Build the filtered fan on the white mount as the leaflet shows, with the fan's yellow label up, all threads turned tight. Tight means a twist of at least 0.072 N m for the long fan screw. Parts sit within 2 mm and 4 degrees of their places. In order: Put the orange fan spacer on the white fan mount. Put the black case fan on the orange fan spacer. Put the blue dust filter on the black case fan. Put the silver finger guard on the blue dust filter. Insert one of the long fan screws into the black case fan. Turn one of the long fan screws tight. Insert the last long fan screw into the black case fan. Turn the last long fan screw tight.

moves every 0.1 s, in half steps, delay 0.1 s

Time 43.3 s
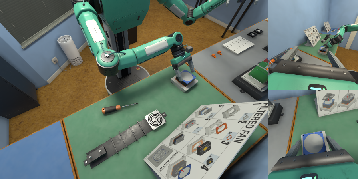C556 R574639366542572444420500440094e468597355 L639575435457517411415524546110e612632522

R475458475
R456466454500502500500
R441482433500504500500
R432496420500506500500
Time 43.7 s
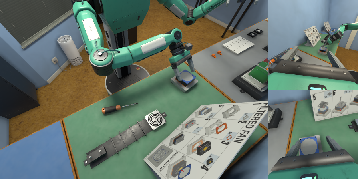C556 R568632359541572444419500441094e463593351 L639575435457517411415524546110e612632522

R428500418500506500500e420490475
R428500420500506500500
R430498420500506500500
R428500418500506500500
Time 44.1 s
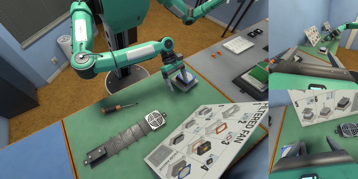C556 R554632342539572442417500444094e446591346 L639575435457517411415524546110e612632522

R428500418500504500500
R426500417500504500500e423490495
R426500419500506500500e428488498
R430508420500506500500e432492501
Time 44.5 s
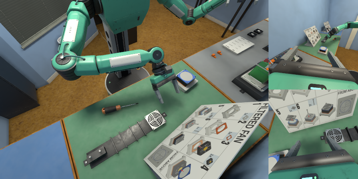C556 R540632324537572441415500447094e429590344 L639575435457517411415524546110e612632522

R433524423500504500500
R441540433
R453548449500502500500
R466546464
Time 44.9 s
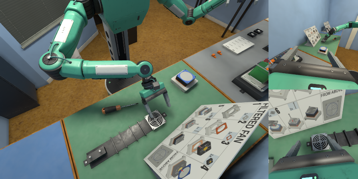C556 R527638309535572440414500449094e416590345 L639575435457517411415524546110e612632522

R478534480
R488518489
R495506497
hold
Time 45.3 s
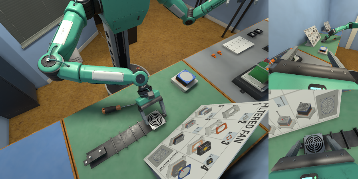C556 R523645305535572440414500450094e412593346 L639575435457517411415524546110e612632522

hold
hold
hold
hold
R500498502
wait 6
R500510500
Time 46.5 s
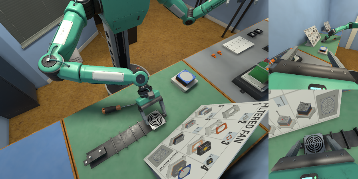C556 R523645305535572440414500450094e412593346 L639575435457517411415524546110e612632522

R500520500
R498524500e508506500
R498518500
R498510501
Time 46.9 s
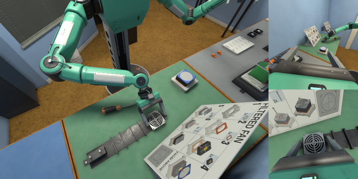C556 R524649304535572440413500450094e413594346 L639575435457517411415524546110e612632522

hold
hold
R498498501500500500481
hold
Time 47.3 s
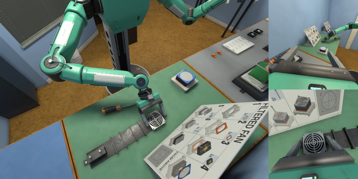C556 R524650305535572440414500450094e413595346 L639575435457517411415524546110e612632522

hold
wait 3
R498482500
R498462500
R500438502
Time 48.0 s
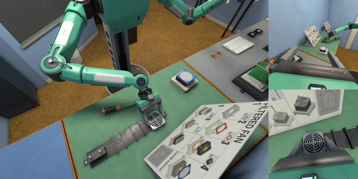C556 R524649305535572440414500450079e413594346 L639575435457517411415524546110e612632522

R503428511
R522436535500498500500
R542454560500496500500e539484492
R556478580500496500500e558492492
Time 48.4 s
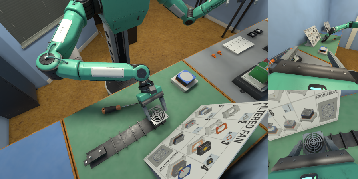C556 R526636308535572440414500449079e414590345 L639575435457517411415524546110e612632522

R564492589500496500500
R563500591500496500500
R563500593500494500500
R563500593
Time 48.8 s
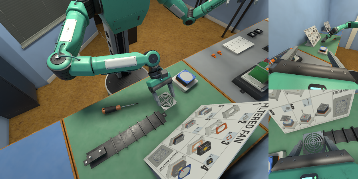C556 R538634325537572441415500447079e427590344 L639575435457517411415524546110e612632522

R563500593500496498500e582510509
R565500591500494498500e582506511
R565500593
R563502593500496500500
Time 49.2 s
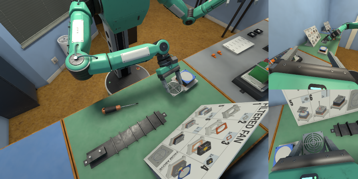C556 R552634344539572443417500444079e443592346 L639575435457517411415524546110e612632522

R562500590500494500500
R555498582
R548498572500496498500
R535500550e549498519
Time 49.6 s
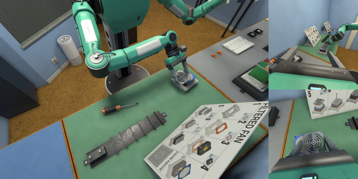C556 R565635363541572444419500441079e461595351 L639575435457517411415524546110e612632522

R521500532502498500500e532496512
R508496517
hold
hold
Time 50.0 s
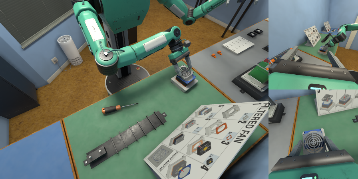C556 R571635371542573445420500440079e468595354 L639575435457517411415524546110e612632522

R496498499
hold
hold
R496498499
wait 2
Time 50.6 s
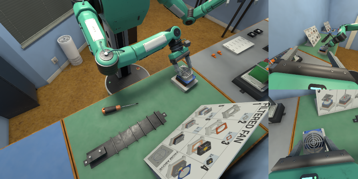C556 R571635371542573445420500440079e468595354 L639575435457517411415524546110e612632522

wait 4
R501502494
R507504487498500500500
R511506480
R513506481
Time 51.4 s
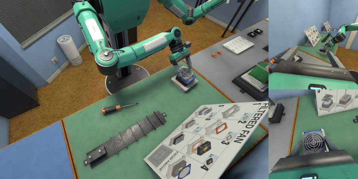C556 R572636369542572445420500440079e468595354 L639575435457517411415524546110e612632522

R507506487
R501506494
R499506498
R498506500
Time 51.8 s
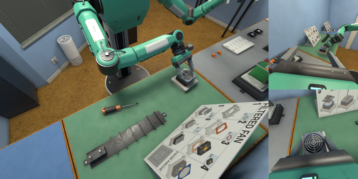C556 R574637366542572445420500440079e469595354 L639575435457517411415524546110e612632522

R498506501
R498504501
R498502501
hold
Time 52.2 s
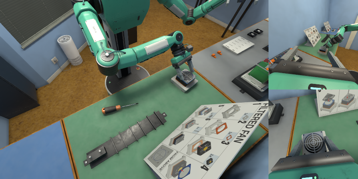C556 R574639366542572445420500440079e469596355 L639575435457517411415524546110e612632522

hold
R498500500500500500515
hold
hold
